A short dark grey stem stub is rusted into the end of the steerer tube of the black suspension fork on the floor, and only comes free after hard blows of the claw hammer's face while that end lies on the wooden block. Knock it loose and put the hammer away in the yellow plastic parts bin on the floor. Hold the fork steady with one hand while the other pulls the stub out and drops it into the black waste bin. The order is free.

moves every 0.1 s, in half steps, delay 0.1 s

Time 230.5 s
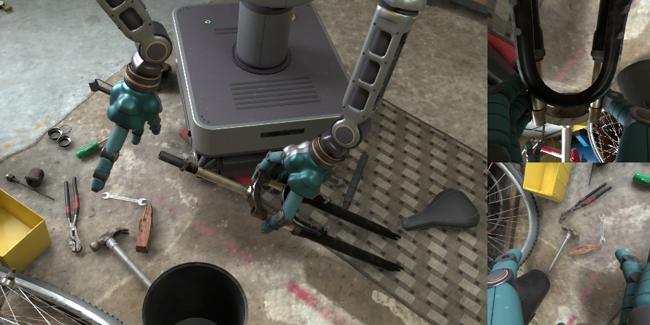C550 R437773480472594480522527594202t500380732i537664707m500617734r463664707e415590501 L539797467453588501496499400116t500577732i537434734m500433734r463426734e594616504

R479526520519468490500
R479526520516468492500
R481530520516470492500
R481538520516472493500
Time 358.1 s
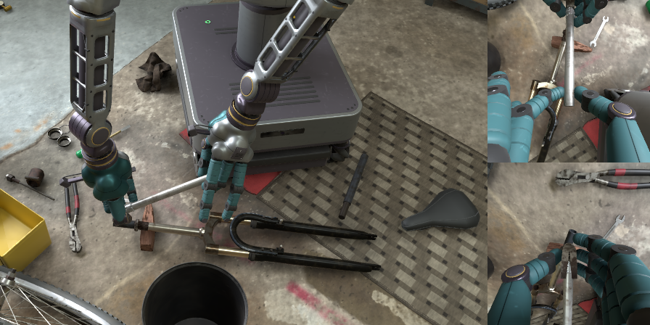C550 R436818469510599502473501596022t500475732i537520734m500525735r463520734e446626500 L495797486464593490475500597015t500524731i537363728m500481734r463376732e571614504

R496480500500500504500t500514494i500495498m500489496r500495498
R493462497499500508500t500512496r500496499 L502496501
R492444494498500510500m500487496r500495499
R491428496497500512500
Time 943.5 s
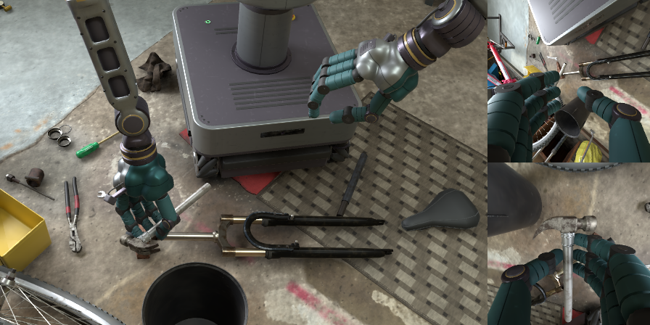C550 R463802444512596475424525560016t500475731i537519734m500519734r463519734e431614499 L567718481444582512580558483035t500533732i537469735m500470735r463469734e673570528

R496500488495528481500
R497502490497528481500
R494504493496528483500
R498506495496528483500
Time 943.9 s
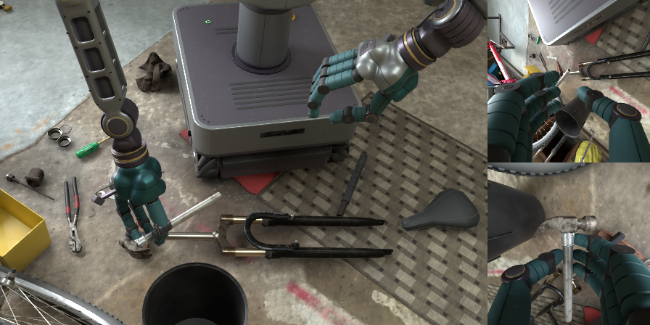C550 R462804442520594471442535573016t500475731i537519734m500519734r463519734e426619506 L567718481444582512580557483035t500533732i537469735m500470735r463469734e673570528

R495508496496530483500
R496506494495530481500
R498506495495528481500
R497508497494528482500
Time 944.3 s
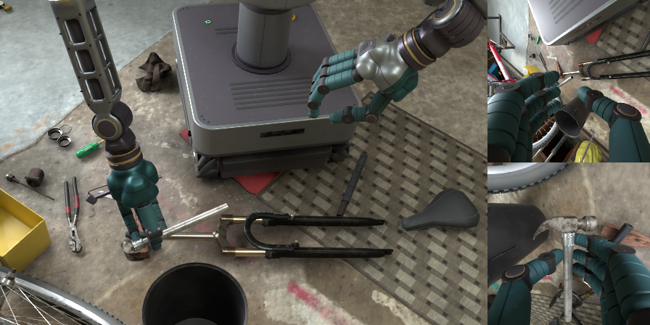C550 R461806440525590466463542583015t500475731i537520734m500519734r463519734e422626514 L567718481444582512580557483035t500533732i537469735m500470735r463469734e673570528

R500508496496528483500
R497508497496528483500
R499512502498526484500
R499520513498520488500
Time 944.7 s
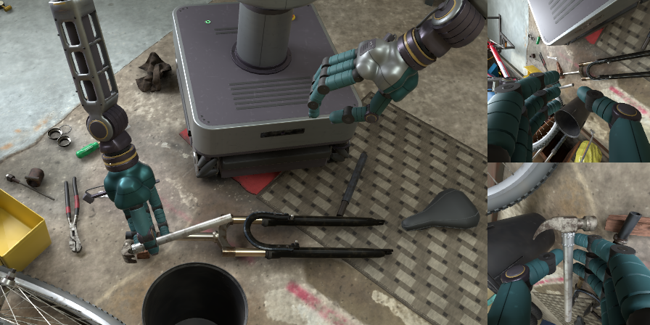C550 R461809438530586459486546588015t500475731i537520734m500519734r463519734e421634522 L567718481444582512580557483035t500533732i537469735m500470735r463469734e673570528

R499528523
R498532532500502500500
R499528534
R500520526501498503500
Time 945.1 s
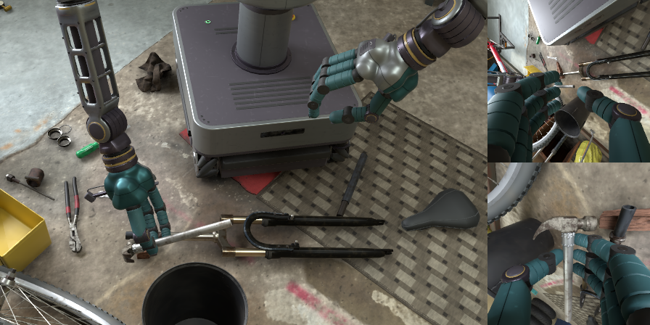C550 R460815442531584457497547588015t500475731i537520734m500519734r463519734e425641527 L567718481444582512580557483035t500533732i537469735m500470735r463469734e673570528

R498508514
R500498504
hold
hold
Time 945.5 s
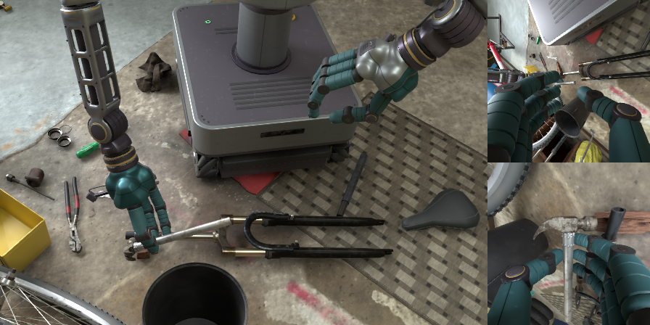C550 R460819445531585457496546589015t500475731i537520734m500519734r463519734e426643528 L567718481444582512580557483035t500533732i537469735m500470735r463469734e673570528

hold
R500482485499502502500
R501470470497504501500
R503460456496506498500
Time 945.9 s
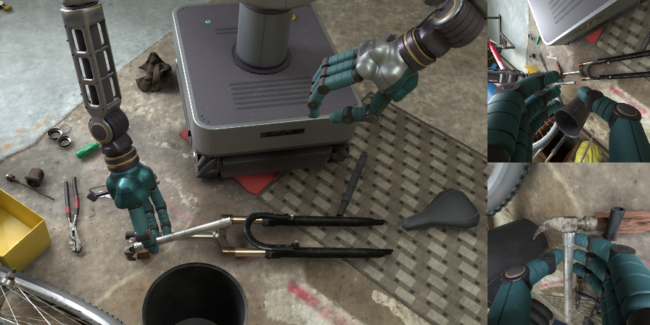C550 R461818445531585457496546589015t500476731i537520734m500519734r463519734e426643528 L567719481444582512580557483035t500533732i537469735m500470735r463469734e673570528

R504456452494506498500
R503458451494504498500
R501462460494504498500
R504470469
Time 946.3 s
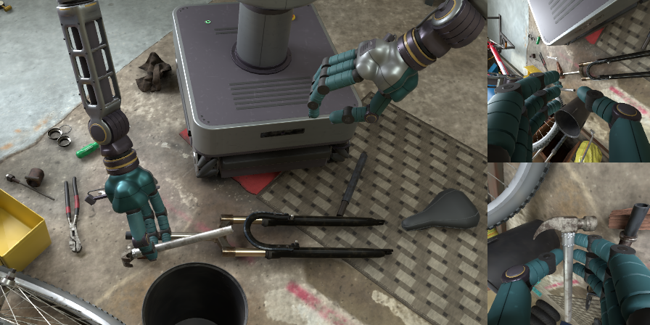C550 R461811435530584454500548588015t500476731i537520734m500519734r463519734e424640526 L567718481444582512580558483035t500533732i537469735m500470735r463469734e673570528

R503476477496504498500
R502482486
R498500516499498502500
R492566620508486506500
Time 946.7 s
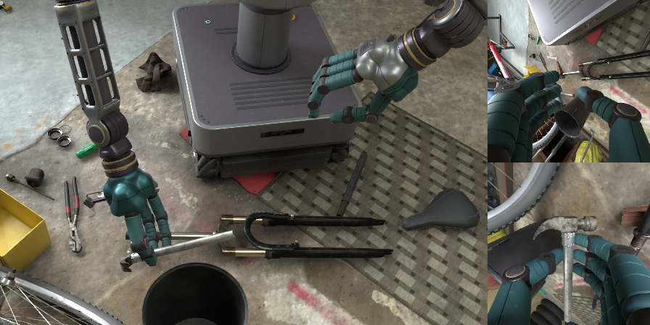C550 R462808430530582452503550587015t500476731i537520734m500519734r463519734e424638525 L567718481444582512580557483035t500533732i537469735m500470735r463469734e673570528

R488616703516476509500
R496556604505488504500
R506448427492510499500
R505400351493520497500
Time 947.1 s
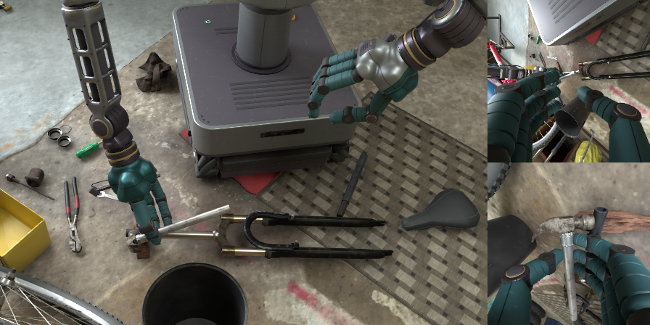C550 R461823455532585459491546589015t500477731i537519734m500520735r463522735e425646533 L568719481444582512580557483035t500533732i537469735m500470735r463469734e673570529

R511422390497512497500 L502498501
R508458443496504498500i500489496m500490496
R501472466494502498500 L501496503
R497482486496502500500
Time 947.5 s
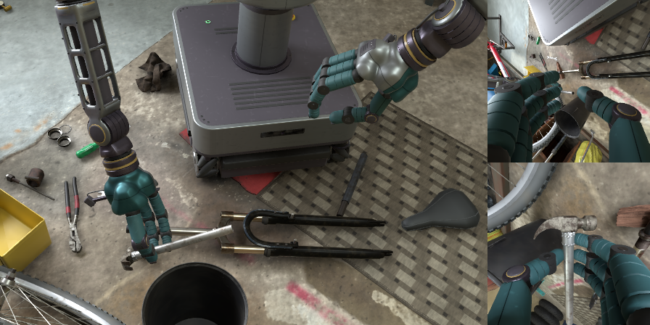C550 R462809431530583453501549587015t500477731i537520734m500520735r463520735e424638524 L568719481444582513580558483035t500533732i537469735m500470735r463469734e673570528

hold
hold
R502494501
hold
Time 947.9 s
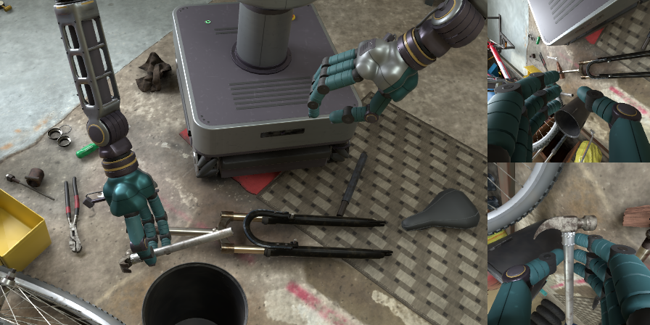C550 R462807429530582452502550587015t500477731i537521735m500520734r463520735e423638525 L567718481444582512580557483035t500533732i537469735m500470735r463469734e673570528

R499490513496500500500
R495484533489502500500
R490480546487504499500
R491478542486504498500
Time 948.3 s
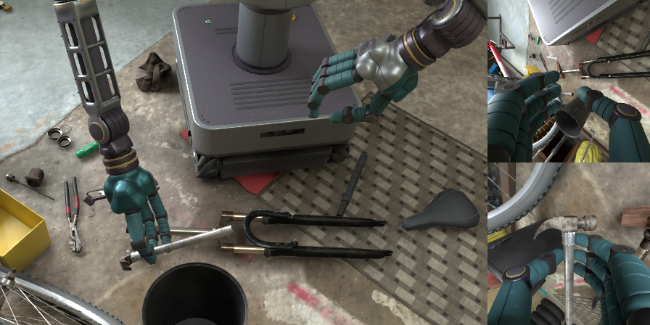C550 R461807432529581450502552585015t500477731i537521735m500520734r463520735e420640532 L567719481444582513580558483035t500533732i537469735m500470735r463469734e673570528

R493482527487502499500
R498490516
R499538565502494501500
R497620672514480508500 L502498501
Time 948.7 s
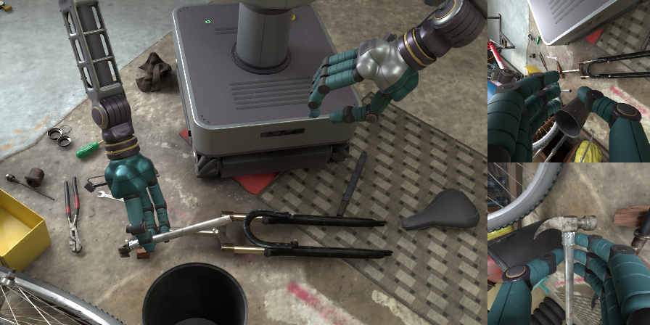C550 R460805438528578444503557582015t500477731i537521735m500520734r463520735e415647549 L567718481444582512580558483035t500533732i537469735m500470735r463469734e673570529

R494612662512482507500
R501496509498500499500 L501496503
R502402380493516495500
R504396370495514496500
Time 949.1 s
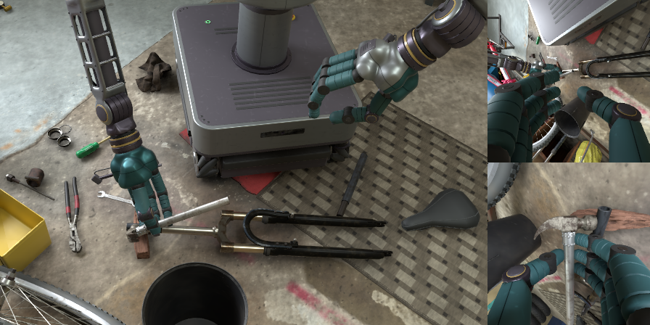C550 R460820458531580448496555583015t500478731i537522735m500521735r463520735e418652554 L568718481444582512580557483035t500533732i537469735m500470735r463469734e673570529

R508436423496506498500 L502500501
R502462458496504498500
R499476480 L501496503
R499486491
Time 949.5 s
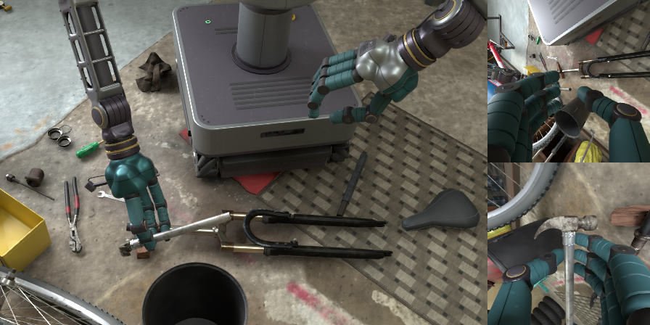C550 R460805439529578445503557582015t500478731i537521735m500521734r463520735e415646548 L567719481444582513580558483035t500533732i537469735m500470735r463469734e673570528

hold
hold
R499492502497502501500
hold
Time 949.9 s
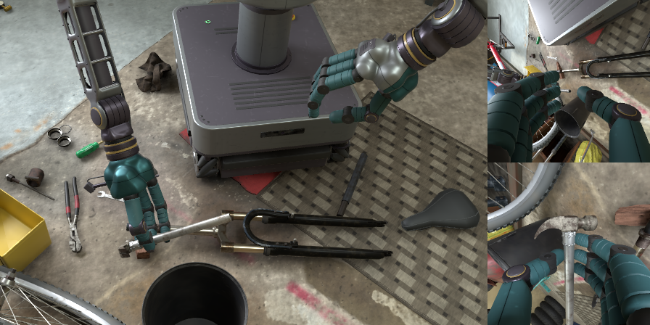C550 R460804437529578444504557582015t500478731i537521735m500521734r463520735e415646547 L567718481444582512580557483035t500533732i537469735m500470735r463469734e673570528

hold
R500502500504500500500
R498508499511502500500
R497508497513502501500 L502498501
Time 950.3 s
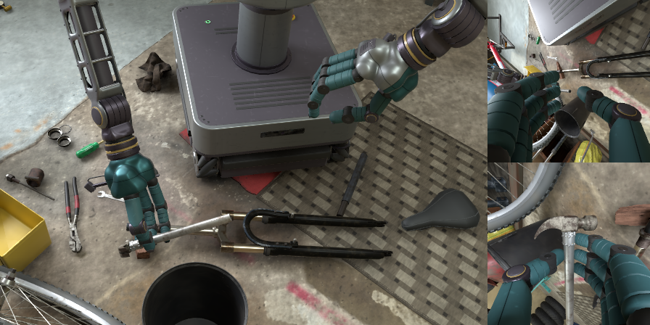C550 R460805438529578445505557582015t500478731i537521735m500521734r463520735e415646548 L567718481444582512580557483035t500533732i537469735m500470735r463469734e673570528

R496504500512500503500
R497498501507500503500
hold
hold
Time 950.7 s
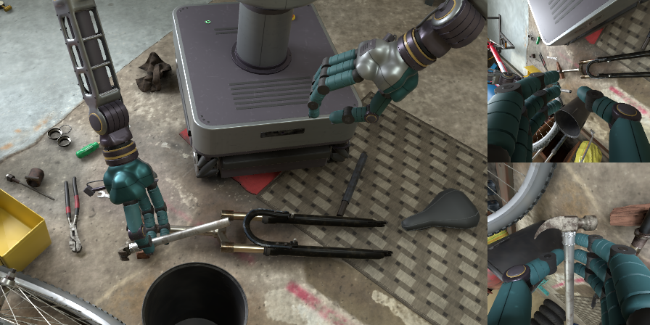C550 R459807437528582449506551586015t500478731i537521735m500521734r463520735e417642538 L567719481444582512580557483035t500533732i537469735m500470735r463469734e673570528

R503492499501498503500
R502494501
hold
R498534568506494502500
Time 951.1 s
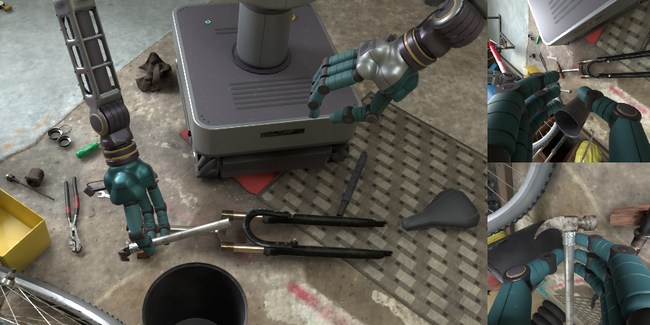C550 R460807437528582450505550586015t500478731i537521735m500521734r463520735e417641537 L568719481444582512580557483035t500533732i537469735m500470735r463469734e673570528

R497602682515480506500
R495596671512480507500t500517493i500490497m500490497
R500496506499500502500 L499496502
R499412370493518497500
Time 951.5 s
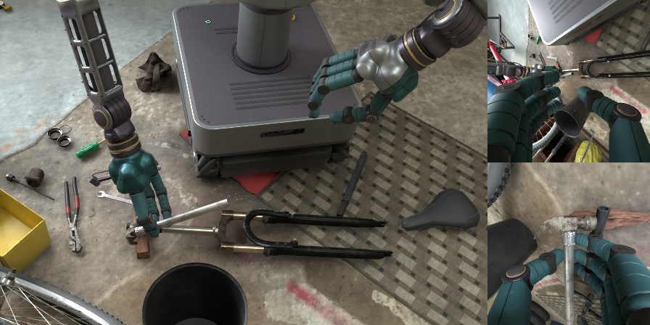C550 R460822462530586458494545589015t500478731i537520735m500521735r463522735e419646542 L568719481444582512580557483035t500533732i537469735m500470735r463469734e673570528

R505406362495514496500t500515494i500486495m500488496r500489496 L502496501
R505442418496506498500
R500464452496504500500 L501498503
R499478476496504500500 L499496502
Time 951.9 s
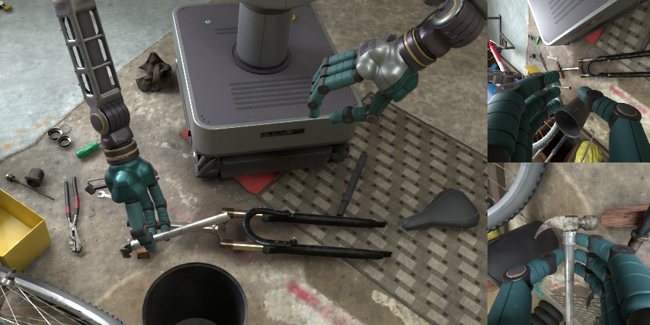C550 R460809440528583452504549587015t500478731i537522736m500521735r463520735e417641536 L568718481444582513580557483035t500533732i537469735m500470735r463469734e673570528

hold
R501492498
hold
hold
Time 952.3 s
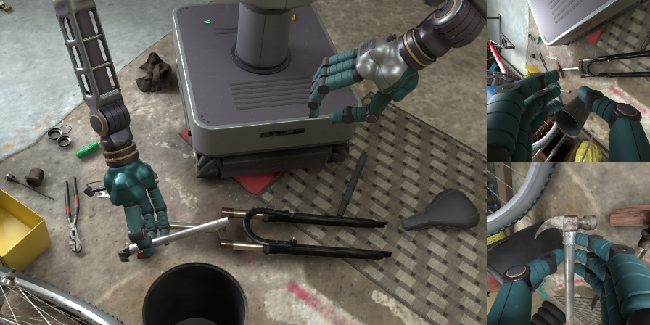C550 R460807437528583451505550587015t500478731i537522736m500521735r463520735e417641536 L567718481444582512580557483035t500533732i537469735m500470735r463469734e673570528

R497494512499500497500
R494494521502498494500
R490494524502498494500
R491490516502498496500
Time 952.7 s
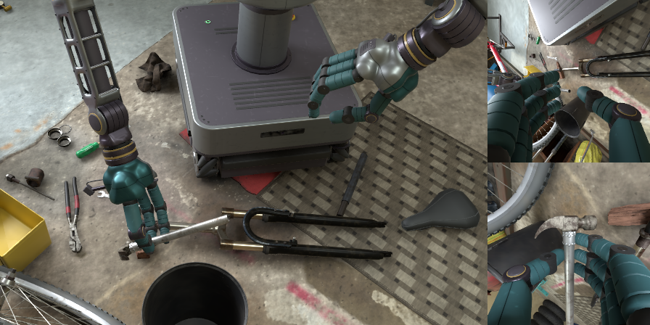C550 R459807439529582451506549587015t500478731i537522736m500521735r463520735e416640536 L567718481444582512580557483035t500533732i537469735m500470735r463469734e673570528

R495492513503498499500t500516493i500489495m500489496
hold
hold
hold
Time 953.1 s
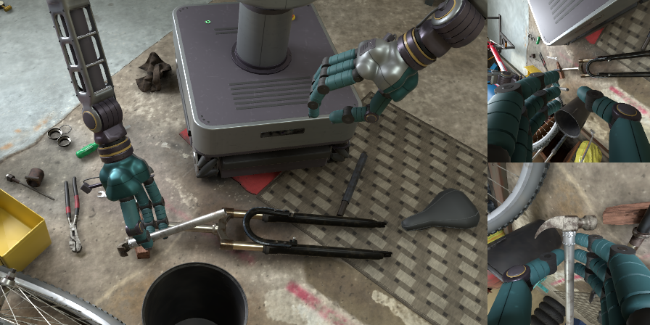C550 R458807441532582452506549587015t500478731i537522736m500521735r463520735e415638534 L567718481444582512580557483035t500533732i537469735m500470735r463469734e673570528

hold
hold
hold
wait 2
R503564620509486504500
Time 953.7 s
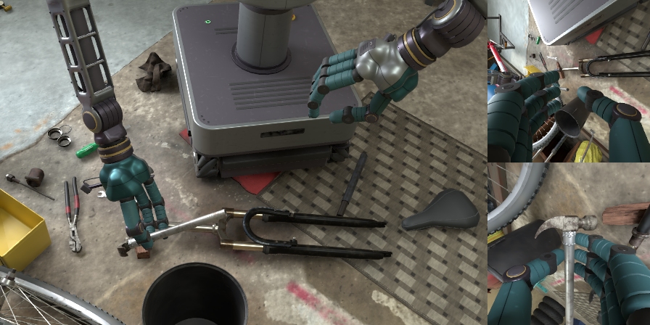C550 R458807441532582452506548587015t500478731i537522735m500521735r463520735e415637533 L567718481444582512580557483035t500533732i537469735m500470735r463469734e673570528

R504616707517476507500
R503566614507486505500
R502452421492510499500
R496404347493518497500
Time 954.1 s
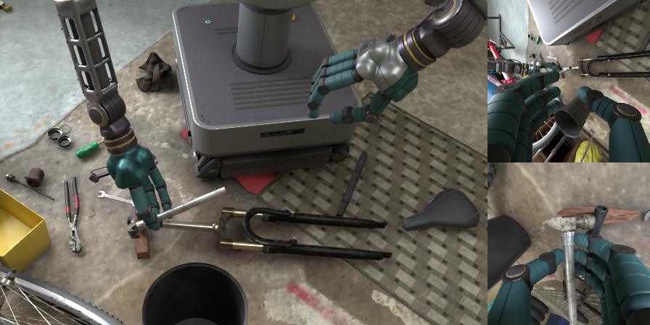C550 R459822465535585460495544590015t500479730i537522735m500522735r463521735e418644540 L567718481444582512580557483035t500533732i537469735m500470735r463469734e673570529

R504426389499512497500t500515494i500487496 L502498501
R505462441498506499500
R500476468496504500500 L501496503
R496486488 L499496502
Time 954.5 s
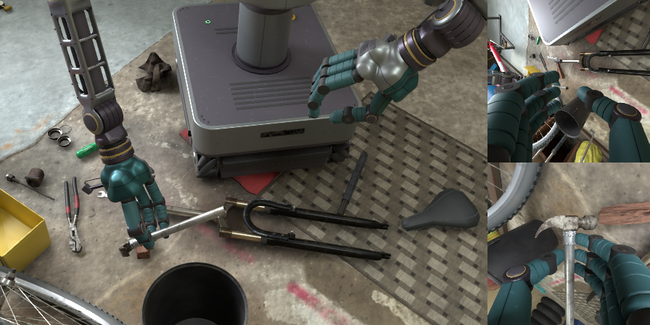C550 R459808441532583454506547588015t500478730i537522736m500521735r463519734e417637530 L568718481444582513580557483035t500533732i537469735m500470735r463469734e673570528

hold
hold
hold
hold
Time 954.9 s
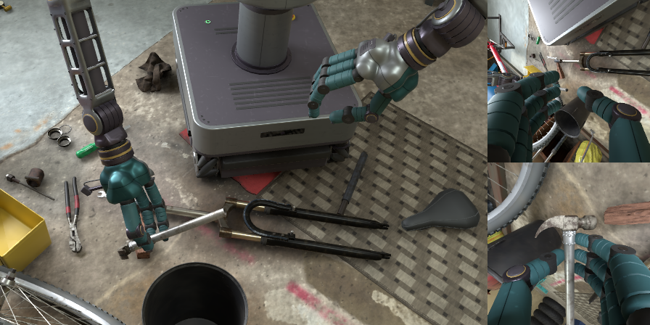C550 R459807439532582453506548588015t500478730i537522736m500521735r463519734e417637531 L567718481444582512580557483035t500533732i537469735m500470735r463469734e673570528

R497492503504492506500
R496492505510484513500
R495490502517478518500
R495492507520474521500 L501498503
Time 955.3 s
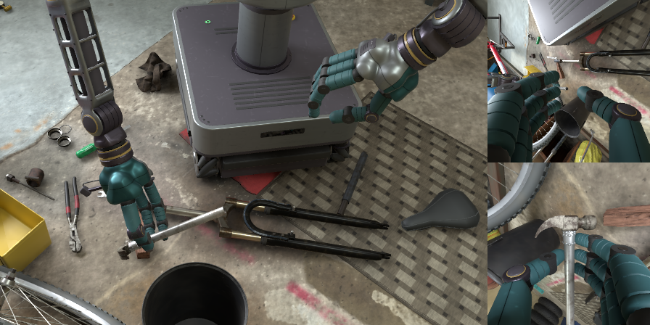C550 R458807440531584456500546589015t500478730i537522736m500521735r463520734e418634526 L567718481444582512580557483035t500533732i537469735m500470735r463469734e673570528

R490490504521472524500
R487490505522472524500
R488488504522472526500
R488488502522472526500
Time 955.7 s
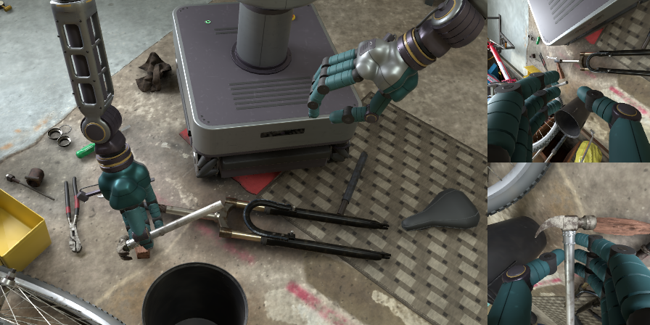C550 R457808442526592472478534592015t500478731i537522736m500521735r463519734e431623505 L567719481444582512580557483035t500533732i537469735m500470735r463469734e673570528

R488488504524472527500i500487495r500491497
R490488503524472527500
R489488500521472528500
R491490501520472530500
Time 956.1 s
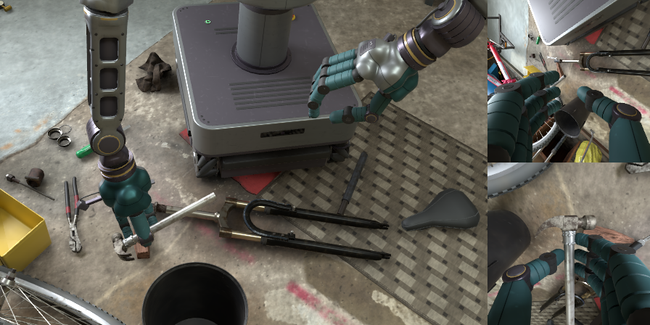C550 R455807443517598489457517589015t500478731i537522736m500521735r463520734e456618490 L568719481444582512580557483035t500533732i537469735m500470735r463469734e673570528

R491490501518472529500
R494490500518472529500
R490490503515472526500
R494492504512470522500
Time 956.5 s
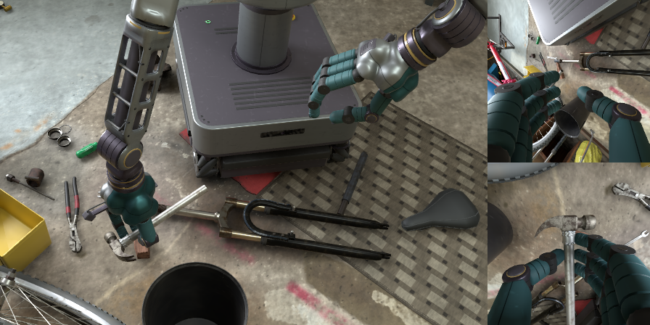C550 R453807444502600504440498580015t500478731i537521735m500521735r463520735e478622487 L568718481444582512580557483035t500533732i537469735m500470735r463469734e673570528

R491494507510468519500
R492496510507466516500
R489498511502466512500
R486498514499464508500
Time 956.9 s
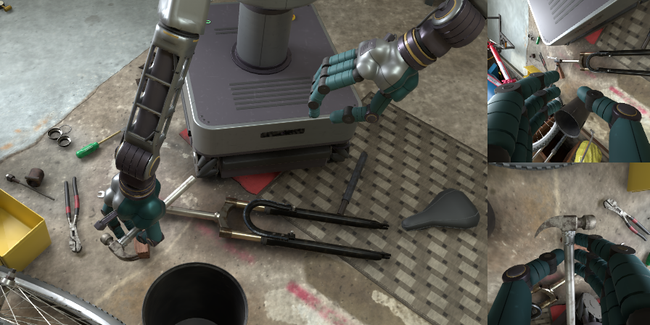C550 R451807445489599511425484564015t500478731i537521735m500521735r463520735e488627490 L568718481444582512580557483035t500533732i537469735m500470735r463469734e673570528

R487500516497464503500
R488498519496462500500
R486498518494462500500
R486498518494462498500
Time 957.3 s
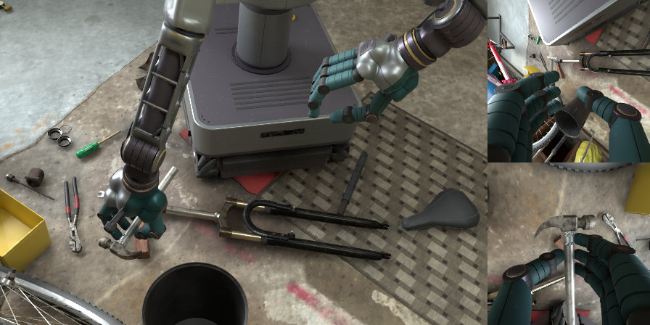C550 R448809448483598505411483543015t500478731i537521735m500521735r463520735e490624488 L568718481444582512580558483035t500533732i537469735m500470735r463469734e673570528

R486498518494464498500
R486498518497464497500
R486498518497464497500
R484500517495464496500
